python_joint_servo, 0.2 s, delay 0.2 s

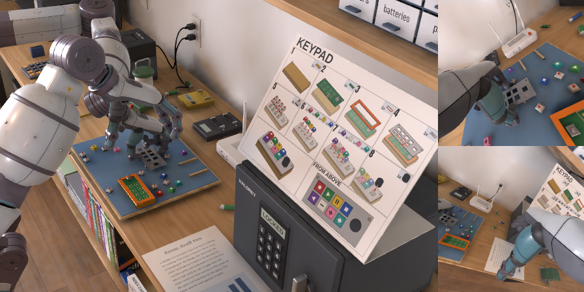R joints 12 78 68 122 88 -98 21, 498 -546 340, 0 0 -100, 100 0 0, 119, tips 21 -14 152, 30 130 154, 6 130 155. L joints 126 5 -98 111 54 -98 115, 603 -216 34, -1 1 -100, -99 -15 1, 28, tips 24 -25 136, 24 -92 137, 8 -54 85. Torso joints 277. Camera 243 -1536 1018, 34 75 -57, 92 -40 1
right.servo_j([0.208, 1.360, 1.192, 2.122, 1.543, -1.718, 0.358])
right.gripper.move(0.119)
right.move_thumb(0.021, -0.014, 0.152)
right.move_index(0.030, 0.130, 0.154)
right.move_middle(0.006, 0.130, 0.155)
left.servo_j([2.205, 0.084, -1.717, 1.945, 0.943, -1.719, 2.005])
left.gripper.move(0.028)
left.move_thumb(0.024, -0.025, 0.136)
left.move_index(0.024, -0.092, 0.137)
left.move_middle(0.008, -0.054, 0.085)
torso.move(0.277)

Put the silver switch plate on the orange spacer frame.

left.servo_j([2.211, 0.085, -1.706, 1.946, 0.951, -1.726, 2.000])
left.gripper.move(0.026)
left.move_thumb(0.024, -0.026, 0.135)
left.move_index(0.024, -0.090, 0.136)
